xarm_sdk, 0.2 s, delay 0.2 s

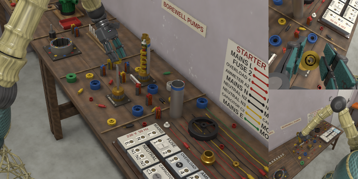R 674 -203 255, 0 -62 -79, -100 0 0, 38. Base. Camera -387 -1409 1248, 56 58 -59, 72 -70 -1
arm.set_servo_cartesian([674.1, -202.8, 254.8, 179.7, -38.3, -89.6])
arm.set_gripper_position(288)
base.move(0.0, 0.0, 0.0)

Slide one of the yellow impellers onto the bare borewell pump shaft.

arm.set_servo_cartesian([674.8, -202.0, 228.7, 179.7, -38.3, -89.6])
arm.set_gripper_position(0)
base.move(0.1, 0.0, 0.0)
